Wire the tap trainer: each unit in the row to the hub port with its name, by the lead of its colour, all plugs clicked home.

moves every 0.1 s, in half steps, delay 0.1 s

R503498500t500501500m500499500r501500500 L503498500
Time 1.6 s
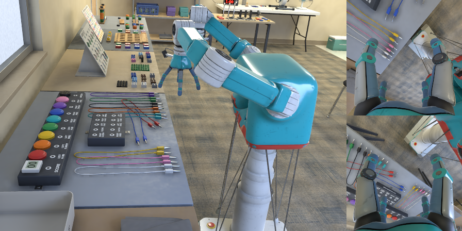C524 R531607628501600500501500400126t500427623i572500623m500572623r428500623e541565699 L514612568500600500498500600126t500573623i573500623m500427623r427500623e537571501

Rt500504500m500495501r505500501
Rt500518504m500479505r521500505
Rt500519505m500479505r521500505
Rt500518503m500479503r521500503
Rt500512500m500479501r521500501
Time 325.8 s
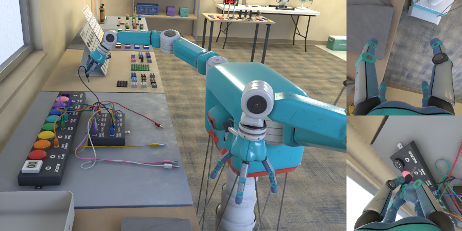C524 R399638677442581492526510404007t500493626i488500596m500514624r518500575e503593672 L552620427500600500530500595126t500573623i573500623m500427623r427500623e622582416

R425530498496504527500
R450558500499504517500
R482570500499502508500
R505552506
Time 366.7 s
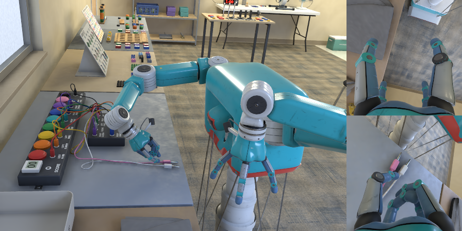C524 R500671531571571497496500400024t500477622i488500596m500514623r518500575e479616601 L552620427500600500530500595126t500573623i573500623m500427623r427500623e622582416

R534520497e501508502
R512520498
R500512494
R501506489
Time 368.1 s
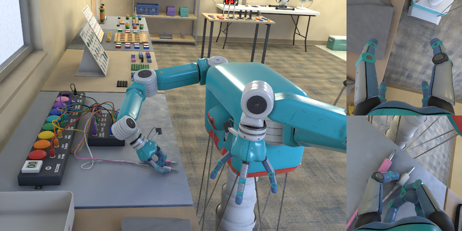C524 R505678527571571497496500400024t500477622i488500596m500514623r518500575e481620598 L552620427500600500530500596126t500573623i573500623m500427623r427500623e622582416

Rt500515500m500484491
Rt500516497m500485490
Rt500522491m500484488
Rt500528485
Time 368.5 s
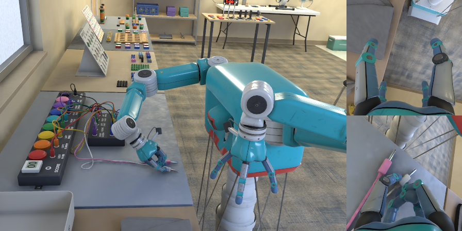C524 R505678527571571497496500400008t500485626i488500596m500507620r518500575e481620598 L552620427500600500530500596126t500573623i573500623m500427623r427500623e622582416

Rt500529483
Rt500529483
hold
Rt500523486
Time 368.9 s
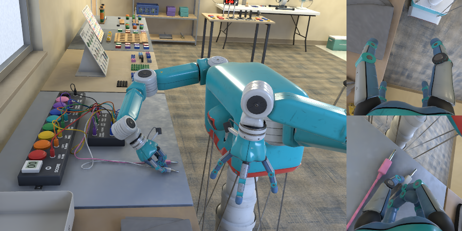C524 R505678527571571497496500400007t500492625i488500596m500513622r518500575e480620598 L552620427500600500530500596126t500573623i573500623m500427623r427500623e622582416

hold
hold
R499464498
R492432499500500503500
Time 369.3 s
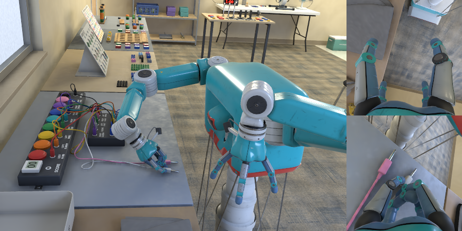C524 R505678527571571497496500400008t500494625i488500596m500515623r518500575e480620598 L552620427500600500530500596126t500573623i573500623m500427623r427500623e622582416

R469416495502494512500
R450420490502486521500e501430470
R439438486501482528500e506436461
R436460486500480531500e512452461
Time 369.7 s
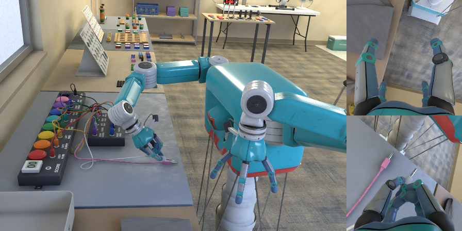C524 R499663526565576501501500400008t500494625i488500596m500515623r518500575e480609595 L552620427500600500530500595126t500573623i573500623m500427623r427500623e622582416

R436472486499480533500e513462460
R439478486499480533500e514466464
R437478488497480534500e514464470
R436476489497480534500
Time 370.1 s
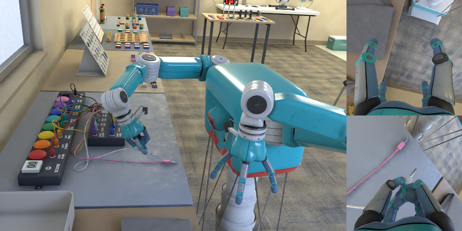C524 R484657523545589508515501401007t500494625i488500596m500515623r518500575e483600587 L552620427500600500530500596126t500573623i573500623m500427623r427500623e622582416

R437476488497480534500
R437478488494480534500
R437478488493480532500
R438478489493482532500
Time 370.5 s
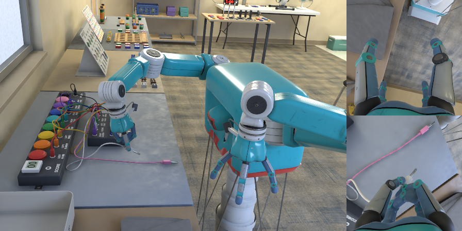C524 R470653520520598509530503405007t500494625i488500596m500515623r518500575e486594582 L552620427500600500530500595126t500573623i573500623m500427623r427500623e622582416

R437478488492482533500
R436478489492482533500
R434476490492482533500e504480502
R437478491489480533500e498482507
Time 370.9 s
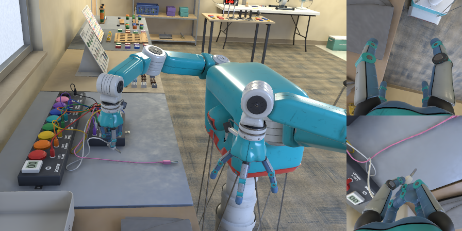C524 R455648517496600504542506409007t500494625i488500596m500515623r518500575e487591581 L552620427500600500530500595126t500573623i573500623m500427623r427500623e622582416

R437478491487480532500e496488514
R435480492487482532500e495494515
R434478490487482532500e496494517
R436480489487482532500
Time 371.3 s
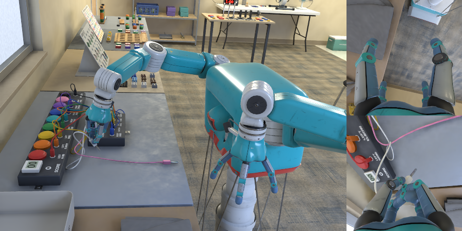C524 R441644514473596493553509415007t500494625i488500596m500515623r518500575e486588583 L552620427500600500530500596126t500573623i573500623m500427623r427500623e622582416

R434480490485482531500
R433480492483482530500
R433478492483482530500
R431484490483482530500
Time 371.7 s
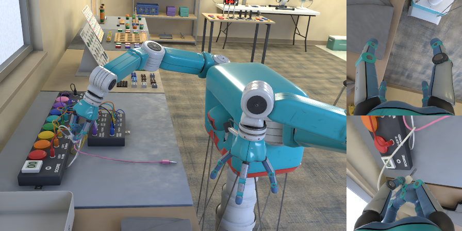C524 R426640511454586478561513422008t500494625i488500596m500515623r518500575e485589587 L552620427500600500530500595126t500573623i573500623m500427623r427500623e622582416

R427504491481484527500
R424528491483486523500
R449558493489490515500
R482572497496496508500e499544490
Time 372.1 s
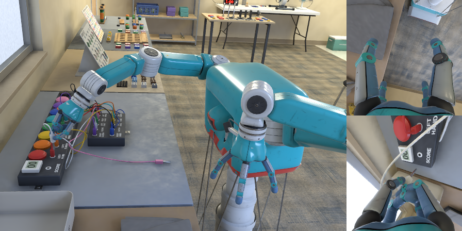C524 R410641508443572461568515428007t500494625i488500596m500515623r518500575e483597588 L552620427500600500530500596126t500573623i573500623m500427623r427500623e622582416

R500556506
R506528510
R505512512
R504504507
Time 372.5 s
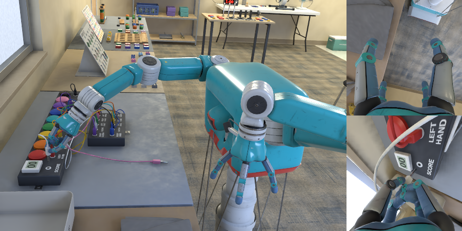C524 R408653509441570459569516429007t500494625i488500596m500515623r518500575e482603588 L552620427500600500530500596126t500573623i573500623m500427623r427500623e622582416

R503500503
hold
hold
R497506500495500497500
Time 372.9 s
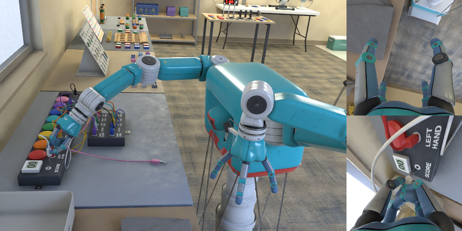C524 R408654510441570459569516429007t500494625i488500596m500515623r518500575e482603589 L552620427500600500530500596126t500573623i573500623m500427623r427500623e622582416

R494514500493500495500
R495516497495500497500
R498510491
R499508490
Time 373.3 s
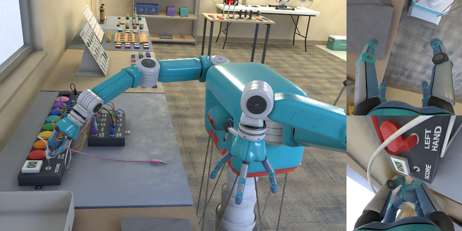C524 R407657509443570456569512429007t500494625i488500596m500515623r518500575e482606588 L552620427500600500530500596126t500573623i573500623m500427623r427500623e622582416

R499508493
R502508499
R501508502
R500508503
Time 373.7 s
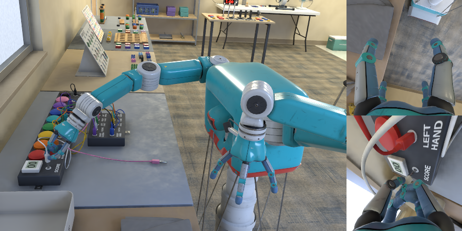C524 R407659508443569456569512429008t500494625i488500596m500516623r518500575e483609586 L552620427500600500530500596126t500573623i573500623m500427623r427500623e622582416

R501504502
R501502502
hold
hold
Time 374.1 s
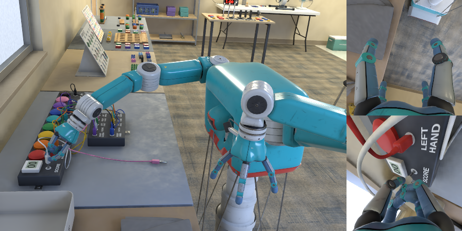C524 R407660508443569456569512429007t500494625i488500596m500516623r518500575e483609586 L552620427500600500530500596126t500573623i573500623m500427623r427500623e622582416

hold
R501506504
R501510507
R500514503
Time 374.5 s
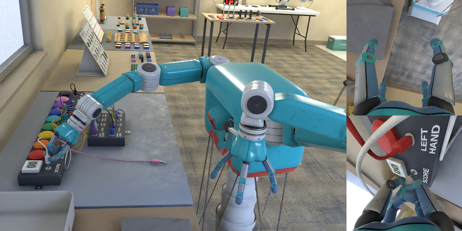C524 R407661508443569456569512429007t500494625i488500596m500516623r518500575e483610586 L552620427500600500530500596126t500573623i573500623m500427623r427500623e622582416

R499520496
R498524494
R499518498
R502520506
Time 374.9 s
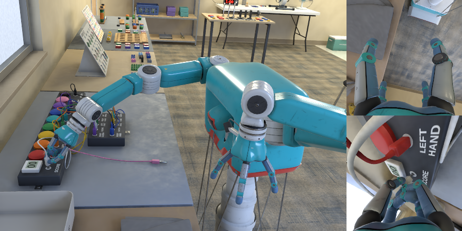C524 R406662507443569456569512429007t500495625i488500596m500516623r518500575e484612584 L552620427500600500530500596126t500573623i573500623m500427623r427500623e622582416

R503526510
R503530510
R504532507
R500538503
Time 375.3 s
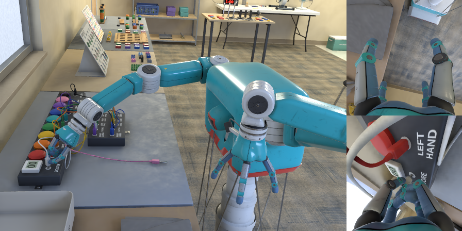C524 R407663508442568455569511429007t500495625i488500596m500516623r518500575e483612586 L553620427500600500530500595126t500573623i573500623m500427623r427500623e622582416

R499542498
R500538500
R502532506
hold
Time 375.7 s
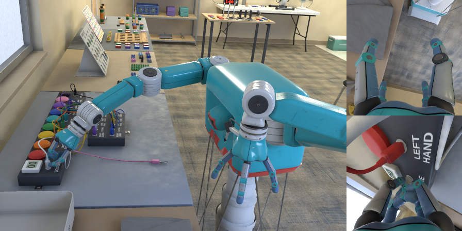C524 R406666508442568455569512429007t500495625i488500596m500516623r518500575e484614584 L553620427500600500530500596126t500573623i573500623m500427623r427500623e622582416

R501530504
R501518504
R501506504
R501506504
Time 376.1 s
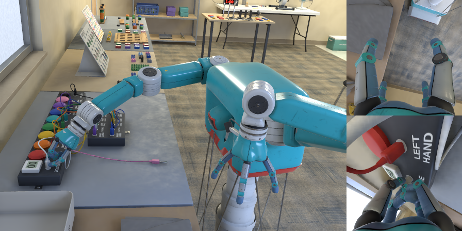C524 R406666508442568455569511429007t500495625i488500596m500516623r518500575e484614584 L552620427500600500530500596126t500573623i573500623m500427623r427500623e622582416

R501506504
hold
hold
Rt500482506m500499500
Rt500479504m500498501
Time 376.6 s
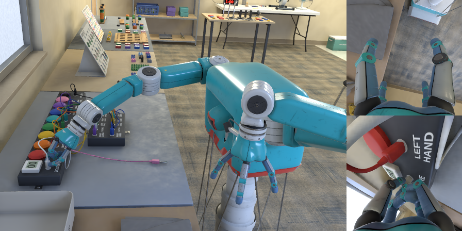C524 R406665508443569455569511429008t500495625i488500596m500516623r518500575e484613585 L552620427500600500530500596126t500573623i573500623m500427623r427500623e622582416

Rt500484502
Rt500483500m500496500
Rt500484499m500494498
Rt500488499m500492496
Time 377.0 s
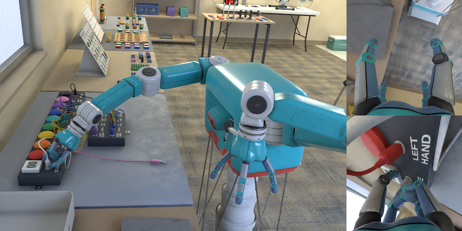C524 R407666508443569456569511429029t500474628i488500596m500517625r518500575e484614585 L552620427500600500530500596126t500573623i573500623m500427623r427500623e622582416

Rt500484498m500492495
Rt500485498m500494496
Rt500485497m500495496
Rt500490497m500496496
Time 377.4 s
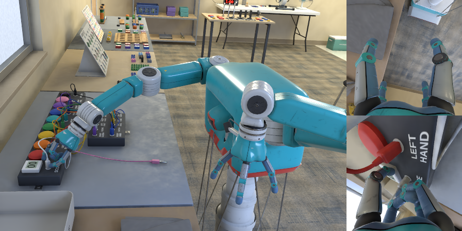C524 R407667507443569456569512429038t500462625i488500596m500514623r518500575e484614584 L552620427500600500530500595126t500573623i573500623m500427623r427500623e622582416

Rt500498497
Rm500494498
R502494506
R519476513m500492499
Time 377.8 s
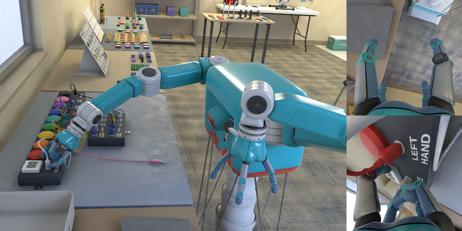C524 R407667508443569456569512429046t500457622i488500596m500516622r518500575e484614584 L552620427500600500530500596126t500573623i573500623m500427623r427500623e622582416

R537456521m500491499e475434558
R549436527502502499500m500494500
R556422526505504493500m500502501
R551418523511506485500m500505501
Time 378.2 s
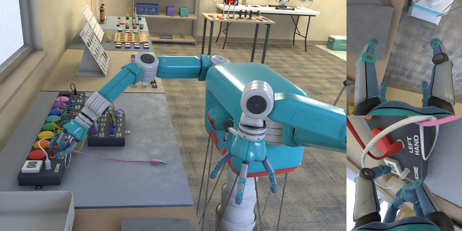C524 R414657513443570457568512428038t500457622i488500596m500509622r518500575e480602594 L552620427500600500530500596126t500573623i573500623m500427623r427500623e622582416

R542428519515510477500m500506501
R543450516518512472500
R547472515519514470500
R553490513519514470500
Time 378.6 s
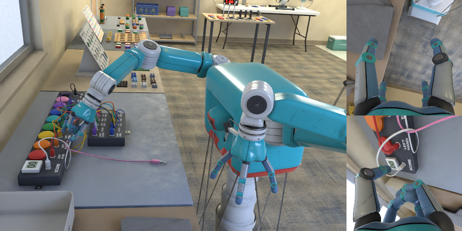C524 R424645517453583471564510424044t500457622i488500596m500514623r518500575e481590598 L552620427500600500530500596126t500573623i573500623m500427623r427500623e622582416

R553500513518514472500
R554506512517514470500e508492475
R552510511515516469500
R552512511515516469500
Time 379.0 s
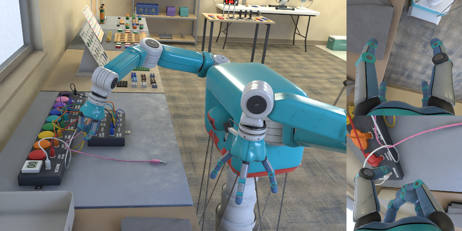C524 R435646521470594487557507418044t500457622i488500596m500515623r518500575e483587593 L552620427500600500530500595126t500573623i573500623m500427623r427500623e622582416

R551514514515514469500
R551512514514514470500
R553512513514514470500
R552512511513516468500
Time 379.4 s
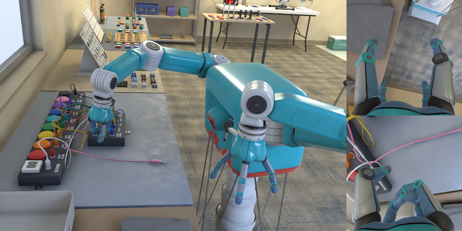C524 R447649524491600500549505413044t500457622i488500596m500515623r518500575e484589589 L552620427500600500530500595126t500573623i573500623m500427623r427500623e622582416

R550512513511516467500
R549514514510516468500e499518490
R551514514510514468500e498518491
R551514514510514468500e497520497
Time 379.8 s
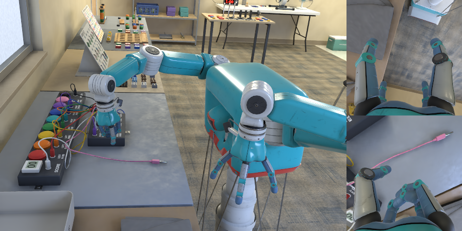C524 R458653527515599509539502408044t500457622i488500596m500515623r518500575e484593587 L552620427500600500530500596126t500573623i573500623m500427623r427500623e622582416

R549512514510516468500
R550514515510516468500
R550516515507516468500
R550516515506516466500
